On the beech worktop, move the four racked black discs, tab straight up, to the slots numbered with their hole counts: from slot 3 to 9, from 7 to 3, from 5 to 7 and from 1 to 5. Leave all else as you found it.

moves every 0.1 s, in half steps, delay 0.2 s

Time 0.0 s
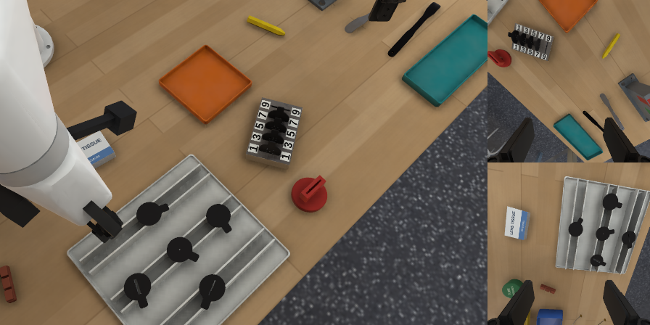C564 R461626297506600501578496438089e411524383 L557613380497600497492503600089e541524483

hold
R507500505501504497500
R516500512503510494500
R532500523506516487500
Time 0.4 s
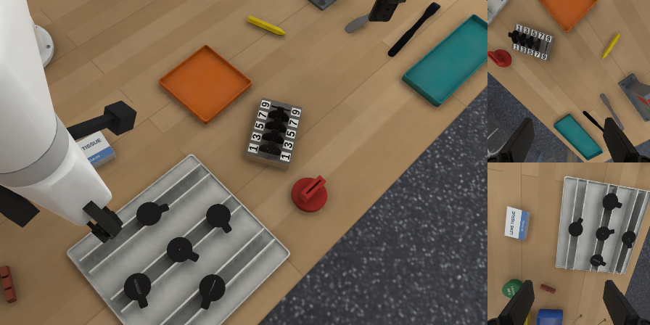C564 R462626297506600501578495438089e411524383 L557613380497600497492503600089e541524483

R544500533508524482500
R559498542508528477500
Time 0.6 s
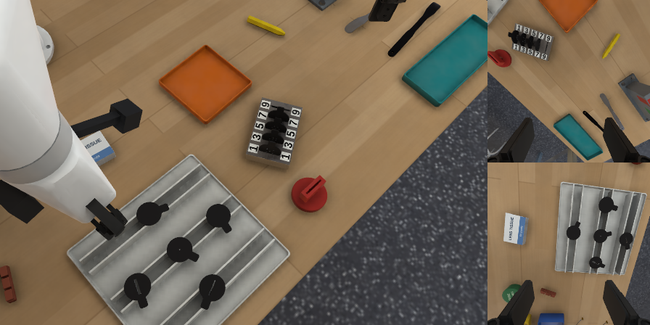C564 R464626299509600502575494435089e411524383 L557613380497600497492503600089e541524483

R565498546508528477460
R569500548508528477460
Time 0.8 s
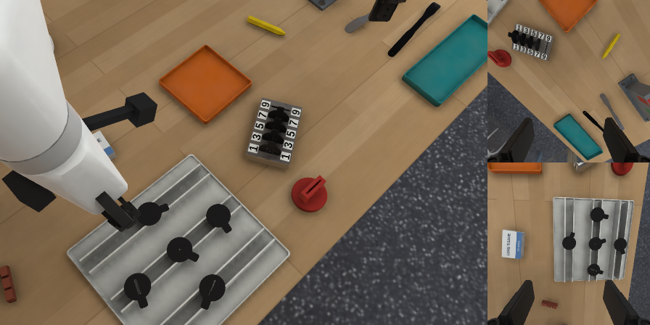C564 R469626303517599503568491428089e410524385 L557613380497600497492503600089e541524483

R571500552508528477460
R571500552509530476460
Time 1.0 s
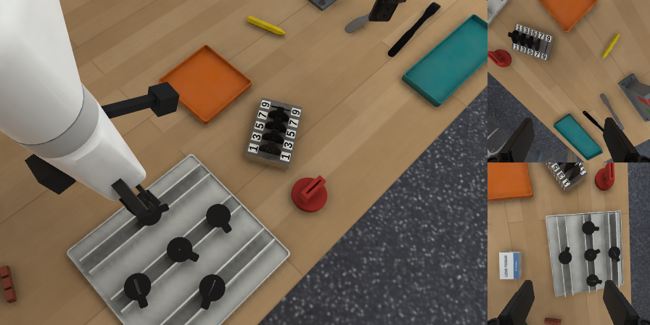C564 R476626308525597504560488421088e409524387 L557613380497600497492503600089e541524483

R570500550509528476460
R573500551509528476460
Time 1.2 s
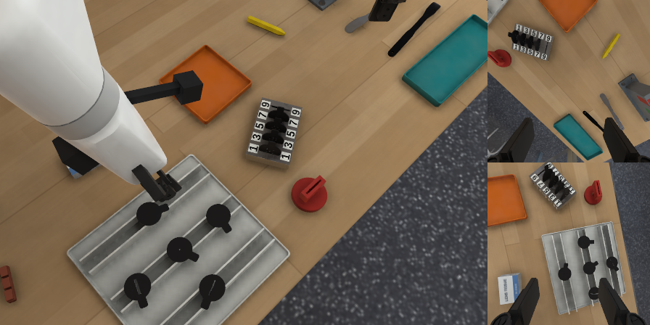C564 R483626313533594504550486415074e409524388 L557613380497600497492503600089e541524483

R572502549508528477460
R572504549508530477460
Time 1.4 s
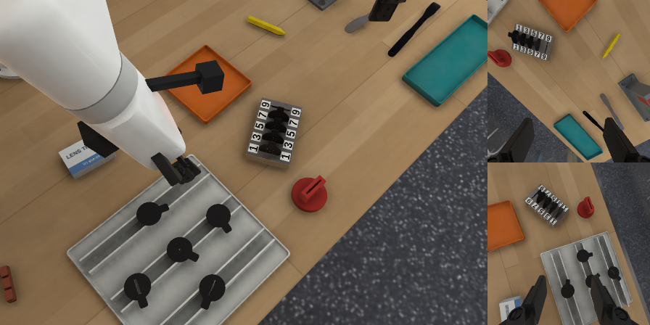C564 R489626317539592504542486411061e408524390 L557613380497600497492503600089e541524483

R570508550508530477468
R570510550508528477500
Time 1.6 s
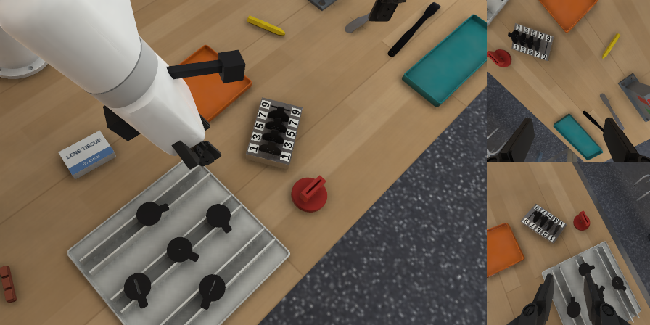C564 R498626323548588501529486405038e408524390 L557613380497600497492503600089e541524483

R569514548508528477500
R565518546508528477500
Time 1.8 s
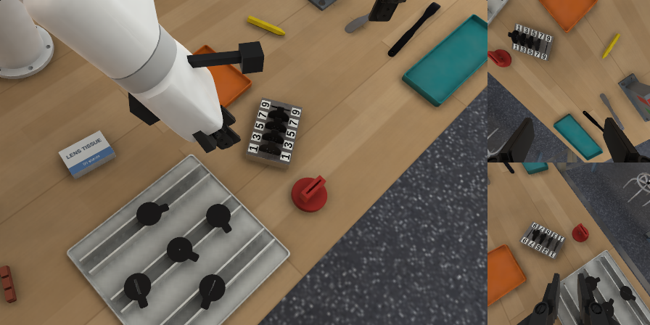C564 R505627328555584499518487402020e409524390 L557613380497600497492503600089e541524483

R558524541507526480500
R550528536506524483500
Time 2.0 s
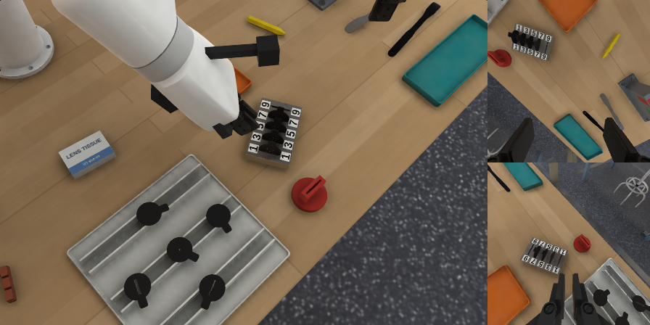C564 R512629333561579495507489401011e412524388 L557613380497600497492503600089e541524483

R540530530509524483500
R530532524509524483500
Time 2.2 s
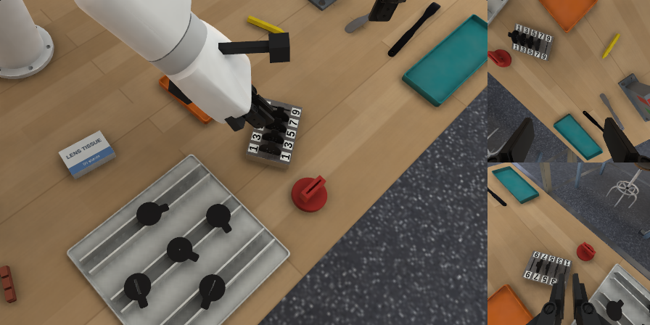C564 R518631337566575492498491400011e416524385 L557613380497600497492503600089e541524483

R522532515507522484500
R517530509505520485500
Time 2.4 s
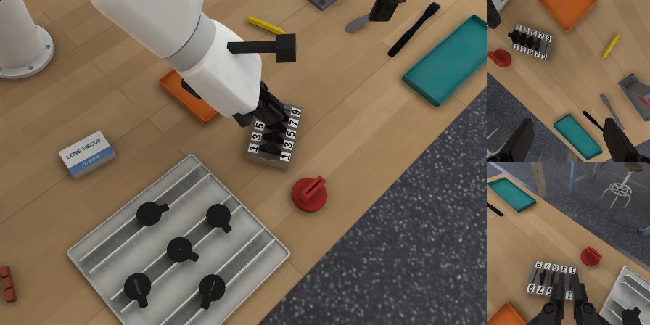C564 R521634340570571488489494401011e421525382 L557613380497600497492503600089e541524483

R509524500505516488500
R504518500503508494500
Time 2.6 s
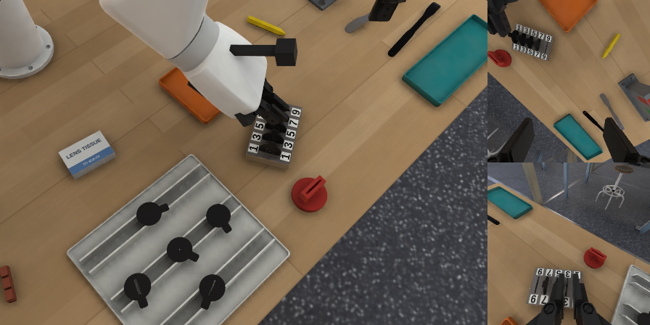C564 R524638342572567484481497402011e425526379 L557613380497600497492503600089e541524483

R501510497
hold
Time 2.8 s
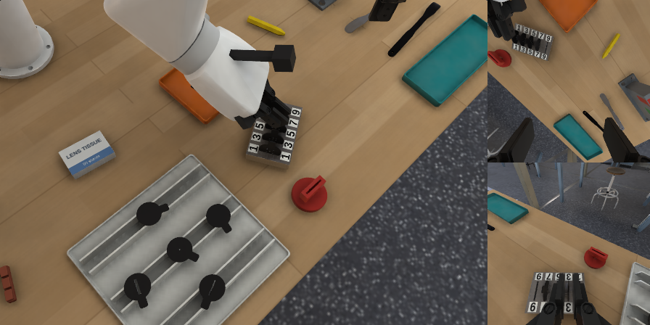C564 R525640342574565481476499403011e427527378 L557613380497600497492503600089e541524483

R498502501
R500500500
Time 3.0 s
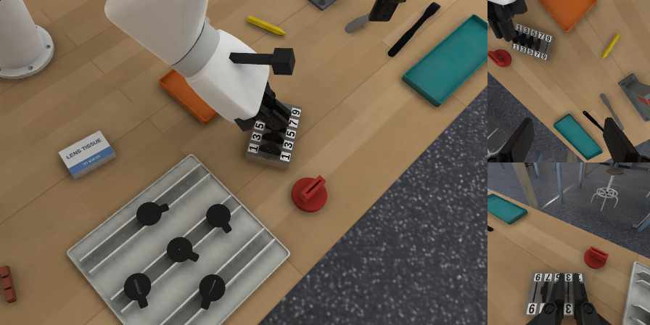C564 R525641342574564481476500403011e427527377 L557613380497600497492503600089e541524483

hold
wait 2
R502508499
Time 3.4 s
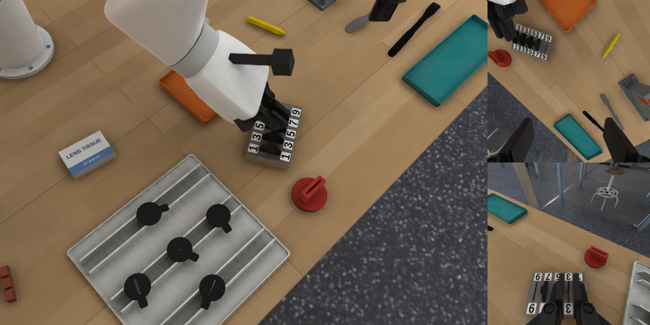C564 R525641342574564482476500403011e427527377 L557613380497600497492503600089e541524483

R504518500
R504530500
R503532501e525508495
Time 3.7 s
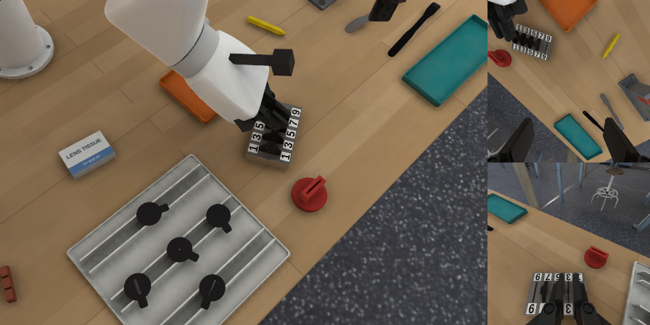C564 R525642342574564482476500403011e428527377 L557613380497600497492503600089e541524483

R500532500e523508501
R498524501500500500489e519506501
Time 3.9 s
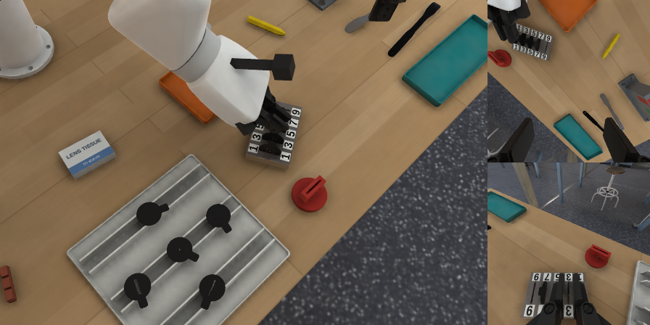C564 R525644342574565482476500403011e430528375 L557613380497600497492503600089e541524483

R499516498e512504500
R500508500e506502503
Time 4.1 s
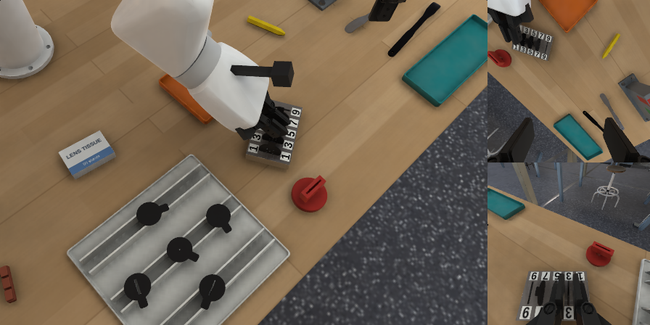C564 R525648342574564482476500403011e433529375 L557613380497600497492503600089e541524483

R501502502
hold
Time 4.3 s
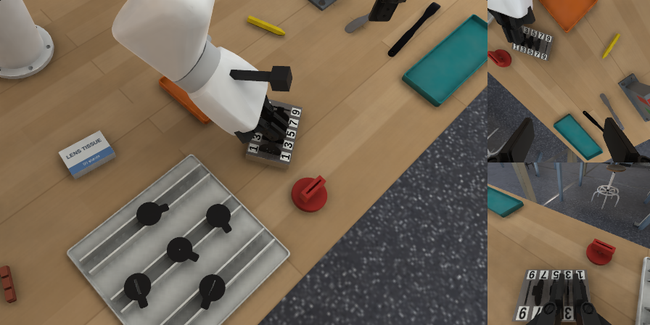C564 R525650341574565482476500403010e434530375 L557613380497600497492503600089e541524483

hold
hold
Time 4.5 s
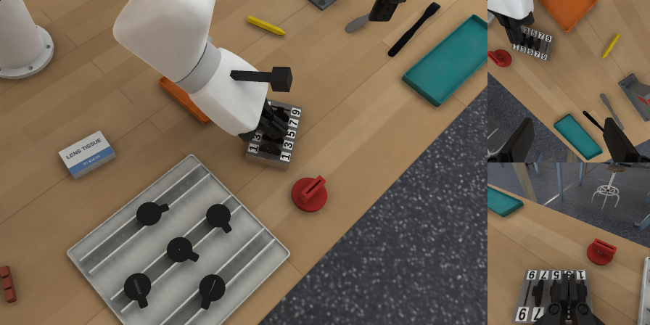C564 R525650341574564482476500403002e434530376 L557613380497600497492503600089e541524483

hold
hold
